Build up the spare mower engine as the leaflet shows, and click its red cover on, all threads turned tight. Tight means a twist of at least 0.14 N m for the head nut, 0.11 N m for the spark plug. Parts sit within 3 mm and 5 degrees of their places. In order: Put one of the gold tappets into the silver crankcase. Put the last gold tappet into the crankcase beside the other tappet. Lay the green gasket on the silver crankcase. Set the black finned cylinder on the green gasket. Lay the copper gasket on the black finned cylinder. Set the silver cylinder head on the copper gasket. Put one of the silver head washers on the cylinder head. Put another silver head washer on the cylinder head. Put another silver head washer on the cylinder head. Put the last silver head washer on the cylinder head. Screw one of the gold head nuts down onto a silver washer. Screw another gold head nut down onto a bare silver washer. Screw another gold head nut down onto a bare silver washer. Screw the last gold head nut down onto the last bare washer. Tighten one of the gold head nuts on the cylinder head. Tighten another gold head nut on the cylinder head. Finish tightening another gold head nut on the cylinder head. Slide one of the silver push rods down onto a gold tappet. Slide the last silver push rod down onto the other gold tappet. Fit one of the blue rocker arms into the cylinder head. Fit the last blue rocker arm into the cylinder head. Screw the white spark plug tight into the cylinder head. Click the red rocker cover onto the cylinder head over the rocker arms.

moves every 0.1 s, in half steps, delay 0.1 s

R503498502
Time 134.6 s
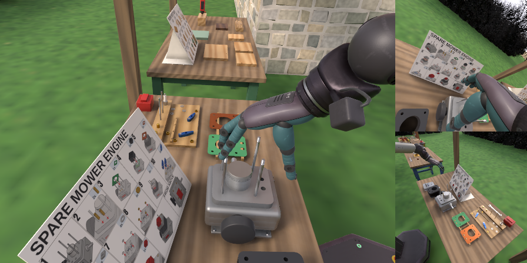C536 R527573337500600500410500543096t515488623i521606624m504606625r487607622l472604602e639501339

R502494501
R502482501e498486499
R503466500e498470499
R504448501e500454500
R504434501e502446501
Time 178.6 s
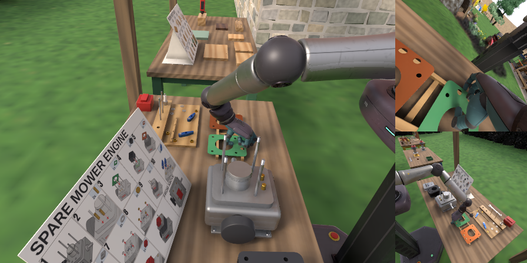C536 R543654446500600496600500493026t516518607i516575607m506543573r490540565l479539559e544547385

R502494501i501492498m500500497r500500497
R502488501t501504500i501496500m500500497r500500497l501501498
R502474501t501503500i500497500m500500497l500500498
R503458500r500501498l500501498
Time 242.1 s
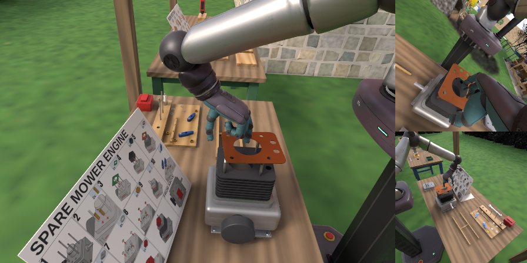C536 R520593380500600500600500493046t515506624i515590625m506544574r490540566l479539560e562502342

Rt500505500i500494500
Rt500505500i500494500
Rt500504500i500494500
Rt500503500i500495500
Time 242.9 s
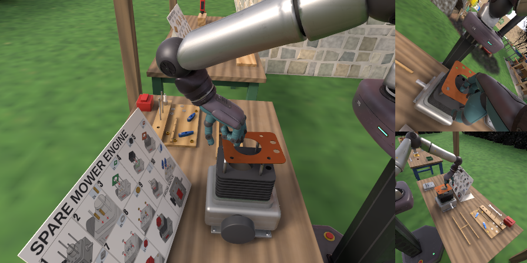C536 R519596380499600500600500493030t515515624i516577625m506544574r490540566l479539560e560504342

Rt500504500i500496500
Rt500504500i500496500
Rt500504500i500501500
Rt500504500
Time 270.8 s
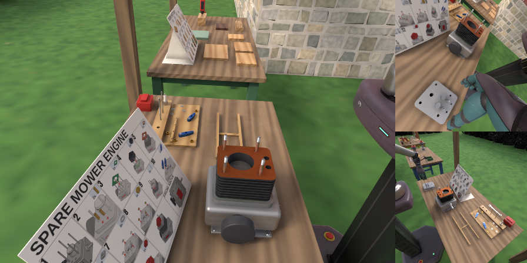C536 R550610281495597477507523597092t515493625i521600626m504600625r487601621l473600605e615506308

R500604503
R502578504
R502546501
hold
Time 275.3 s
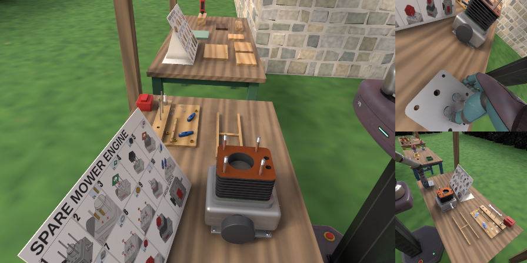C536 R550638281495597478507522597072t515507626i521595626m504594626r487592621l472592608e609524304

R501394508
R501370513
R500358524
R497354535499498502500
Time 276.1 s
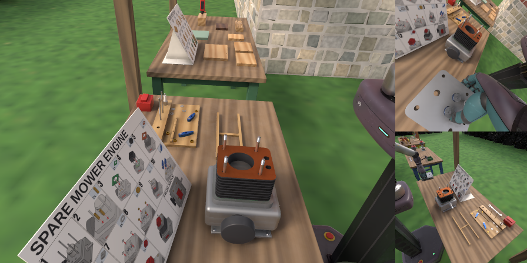C536 R549602289495597477506523597071t515507626i521595626m504594626r487592621l472592608e616499311

R490396605499498502500
R488410618499498502500e519426557
R488428628500498503500e515436555
R488444636500496503500e511442554
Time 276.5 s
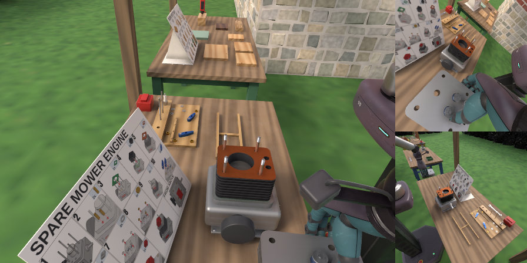C536 R547586306495597477505523597071t515507626i521595626m504594626r487592621l472592608e619484321

R487460640e501446554
R486472644e493454551
R486480644500498503500e488460548
R486488644500496503500e481466548
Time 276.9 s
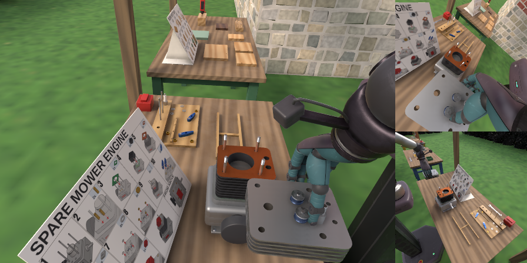C536 R544580328495597477503523597071t515507626i521595626m504594626r487592621l472592608e620475330

R486492644
R485494646
R487494647499498502500
R487496647500496503500
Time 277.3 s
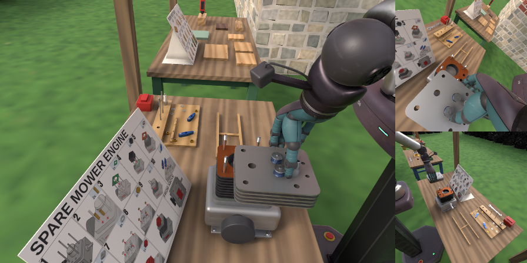C536 R542580348495597477502523597071t515507626i521595626m504594626r487592621l472592608e617470337

R488498646
R486502642499496504500
R489510624
R490518601
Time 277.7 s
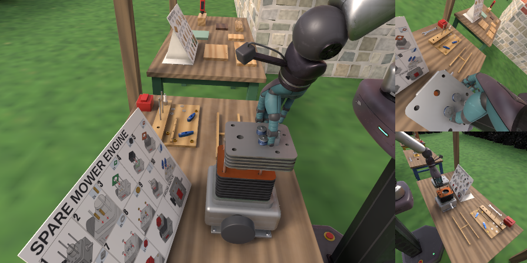C536 R539581374495597477499523597071t515507626i521595626m504594626r487592621l472592608e611466343

R496524565
R499524533
R501516513
R504506505
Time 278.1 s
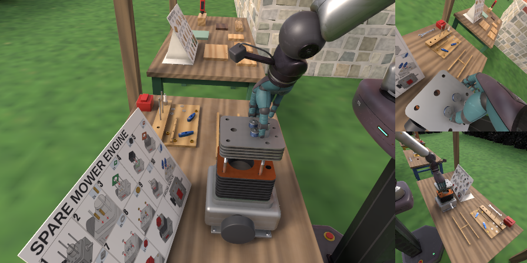C536 R538586384495597477499523597071t515507626i521595626m504594626r487592621l472592608e603467345

hold
R503494502
hold
hold
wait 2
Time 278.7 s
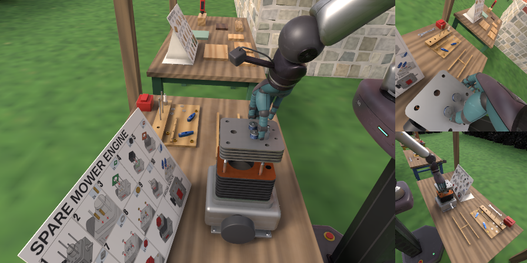C536 R538587384495597478499522597071t515507626i521595626m504594626r487592621l472592608e602468344

hold
R500496503
R500500503
R500504503
R502506501
R503502502
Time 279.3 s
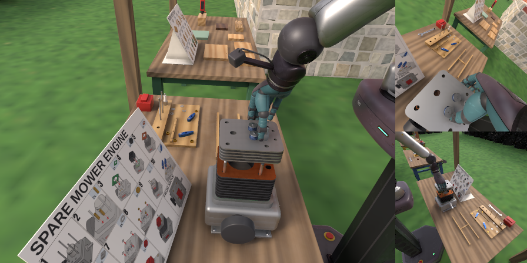C536 R538588384495597478499522597071t515507626i521595626m504594626r487592621l472592608e601469344

hold
hold
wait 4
R500500503
R500510503
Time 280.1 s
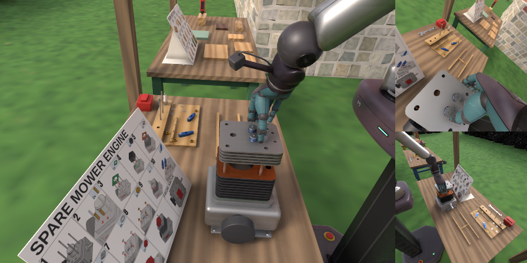C536 R538589384495597478499522597071t515507626i521595626m504594626r487592621l472592608e600469344

R500526503498500503500
R503538502
R503542502
R503538502
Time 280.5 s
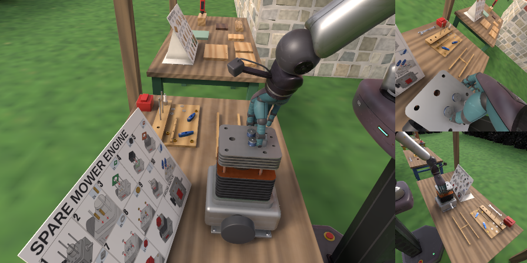C536 R538593384494597477499523597071t515507626i521595626m504594626r487592621l472592608e597471342

R502528504
R502516504
hold
R502498501
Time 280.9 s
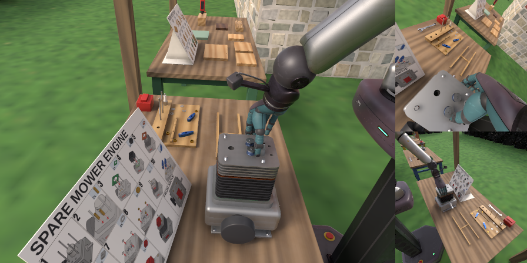C536 R538600384494597477499523597071t515507626i521595626m504594626r487592621l472592608e592475340

hold
hold
hold
R503500502500500500500t502536494i500478500m501487499r501494501
Rt501517500i500488501m501494500r501500501l500503499
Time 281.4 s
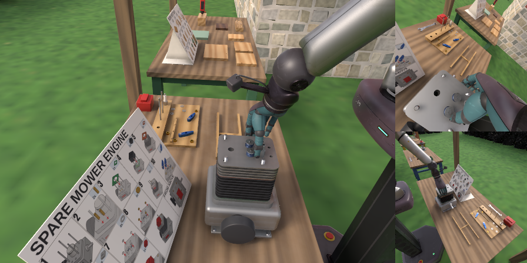C536 R538600384494597477499523597071t515507626i521595626m504594626r487592621l472592608e592475340

Rt500495500i500501500m500503500r500505500l500506498
Rt500487499i500505500m500505500r500507500l500507497
R502498501t500486498i500505499m500506499r500508500
Rt500486497r500504500
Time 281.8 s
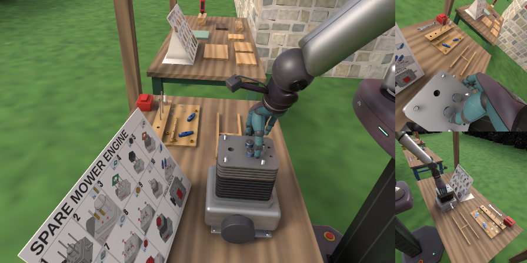C536 R538601384494597478499522597077t515504626i521597626m504596626r487596622l472598606e591475340

Rt500492498m500501500
Rt500499499
Rt500503500
Rt500504501i500499500
hold
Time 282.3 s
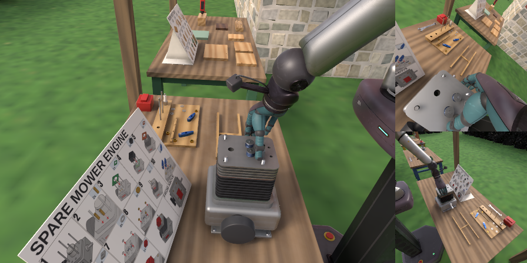C536 R538600384494597477499522597091t515493624i521600625m504599626r487600622l473597606e592475340

hold
R503488502
R503476502
R503452502
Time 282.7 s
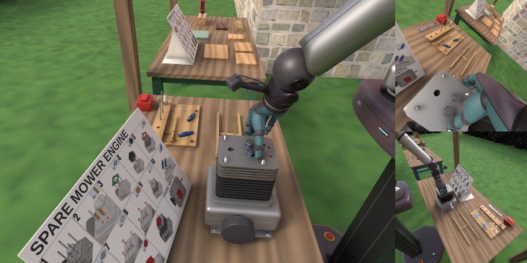C536 R538600384494597478499522597090t515494624i521599625m504599626r487600622l473597606e592475340

R502432501
R502422501
R502428501
R503450502
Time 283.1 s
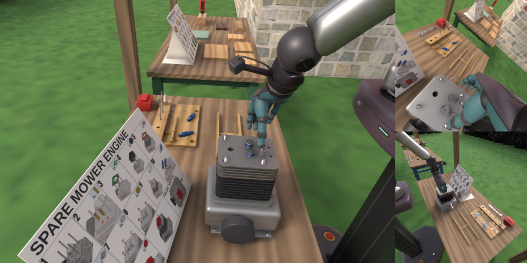C536 R538590384494597477499523597090t515494624i521599625m504599626r487600622l473597606e599470343

hold
hold
R500496503
hold
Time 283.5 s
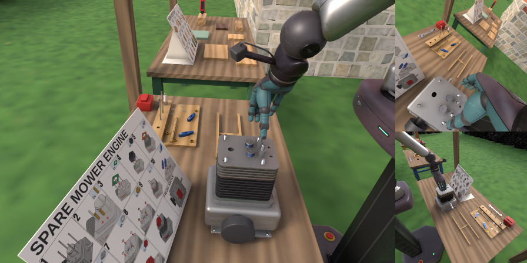C536 R538585384494597477499523597090t515494624i521599625m504599626r487600622l473597606e603467345

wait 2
B501499500
B506493500
B515482500
B524469501
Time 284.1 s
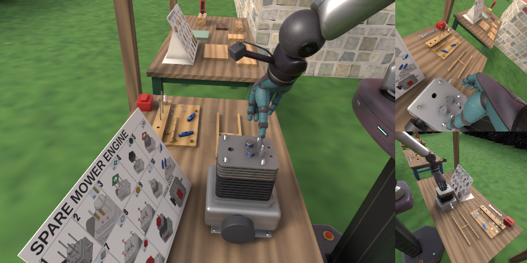C536 R537585385494597478499522597090t515494624i521599625m504599626r487600622l473597606e602467346

B531460501
B534457500
B532460500
B525468500
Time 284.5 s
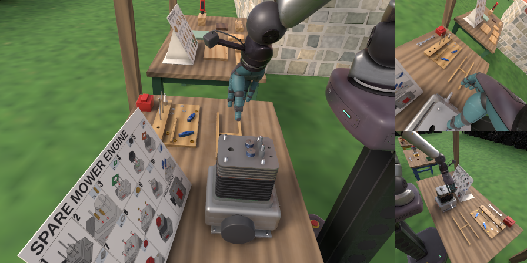C536 R524585404494597477499523597090t515494624i521599625m504599626r487600622l473597606e591467362

B516480501
hold
hold
hold
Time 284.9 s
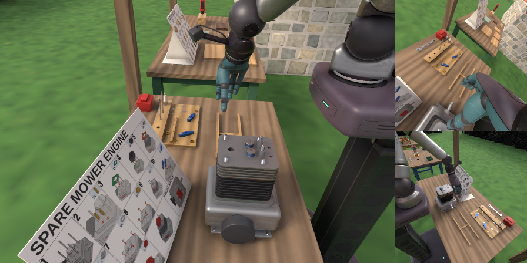C536 R519585411494597477498523597090t515494624i521599625m504599626r487600622l473597606e585467372

hold
hold
hold
hold
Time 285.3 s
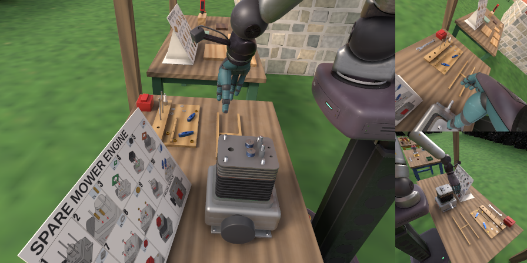C536 R519585410494597477498522597090t515494624i521599625m504599626r487600622l473597606e585467371

hold
hold
Ri500501500m500498500
Rt500498500i498503500m500478496r500490501l499500500
Rt500496499i496505499m501459481r500463491l502476504
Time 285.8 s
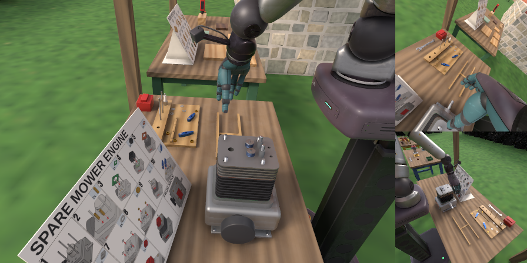C536 R519585410494597477498522597089t515494624i521600625m504598626r487600622l473597606e585467371

Rt500495499i495505499m502451459r502442463l506448489
Rt500496499m502467456r503454447l506445462
Rm501486470r502479456l504468453
Rl500494467
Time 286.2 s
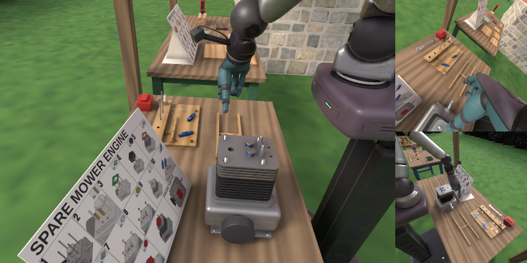C536 R519585410494597477498522597071t515488623i516605624m506545582r490540579l479539584e585467371

Rm500499495r500500494l500501489
Rt500502501i499498501r500500498l500501495
R513506516t500511501i499489501
R529514535t500512501
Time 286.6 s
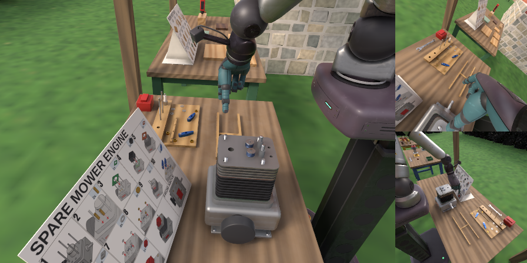C536 R519585410494597477498522597070t515489623i515604624m506543574r490540567l478539562e585467371

R550532562503500500500t500513501i500488499
R566546580i500488490
R575560592i501486484
R577566596503500500500t500500497i501489484
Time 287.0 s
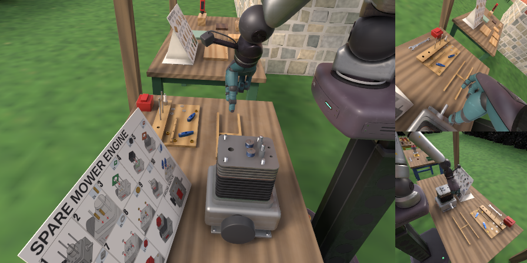C536 R525589417494597478498522598047t515504626i515588623m506543574r490540566l478539560e583467373

R575570599t500504493i501490491
R568572602506500499500t500509486i501490497
R552574607506502499500t501511484i502489500
R529578611506502499500t501510487i501495500
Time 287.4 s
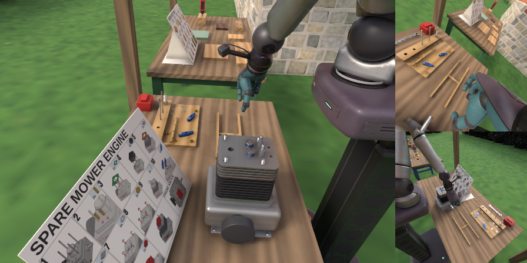C536 R538602435495598480498520598031t515511616i517571607m506543574r490540566l478539560e570470378

R502578612506502499500t501510494i500496500
R478578612507502497500t501510498i500498500
R454572607508502499500t500505500l501500499
R436568602508500499500t501507498i502491496m500500498r500500498l501500498
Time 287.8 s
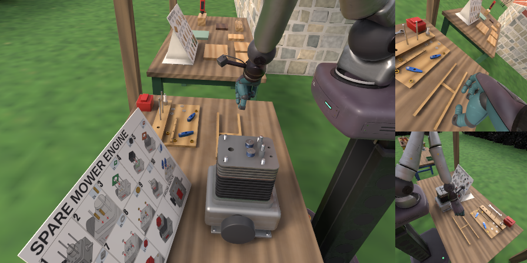C536 R537614453496599483499517599016t517523607i517566608m506543574r490540566l478539560e548479392

R421564596508500499500t501502500i500499500m500501500r500500499l500500499
R411558589508500499500t501503500m500500501
R403554583508502499500t500502499i500500501m500500501
R396550578508502499500t500499500i500502501m500500501r500500501
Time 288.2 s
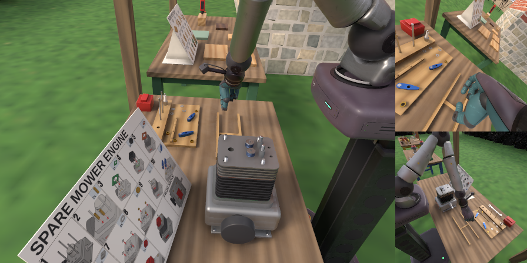C536 R525625468497599488500512599011t518528606i518564607m506543574r490540565l478539559e534493402

R391548575508502499500t500501500
R388546573508500499500
R389546571508500499500
R389546571508500499500e466592535
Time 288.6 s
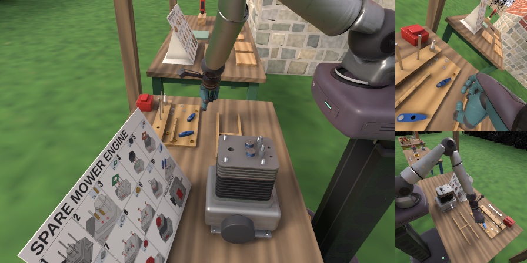C536 R507633480498600492501508600010t517529606i518565608m506544574r490540566l478539559e527506406

R389546571508502499500e470596540
R389546571508502499500e473602545
R393546569508502499500e481600545
R399546561507500500500
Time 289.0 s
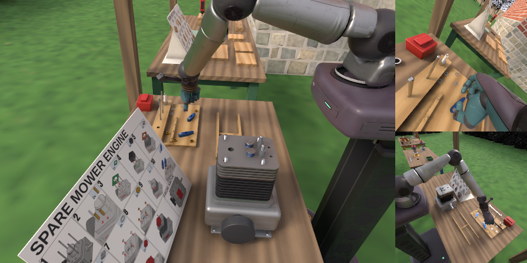C536 R489640492500600496502504600010t517529606i518565608m506544574r490540566l478539559e521521412

R422544548507500500500
R449542530
R474532516
hold
